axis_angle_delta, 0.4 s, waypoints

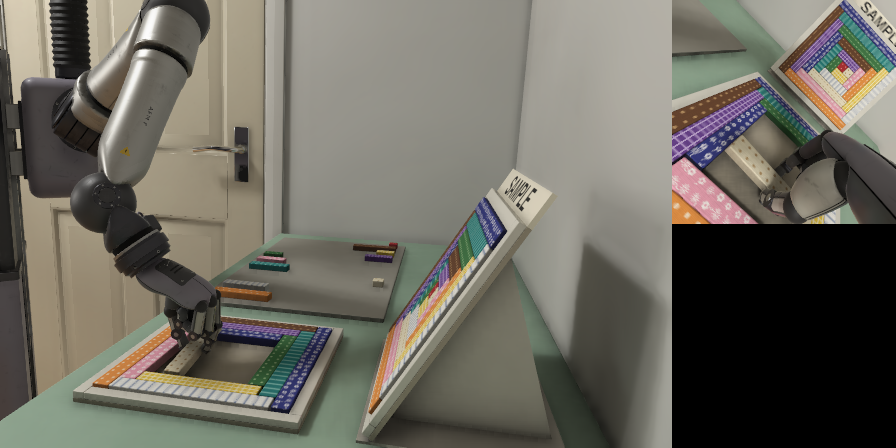R 154 -548 28, 7 10 -99, 76 -65 -1, 9, tips 12 23 104, 13 51 105, 6 38 53, -8 36 46. Base. Camera 18 -1165 302, 46 87 -19, 89 -46 3

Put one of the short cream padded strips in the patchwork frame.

position: -0.1 -0.1 -0.9; rotation: -0.76 0.65 -0.01 6.6; gripper: 0.0; thumb: 0.1 0.4 -0.1; index: 0.1 -0.4 -0.1; middle: 0.0 0.0 0.0; ring: 0.0 -0.1 0.1
base: 0.0 0.0 0.1
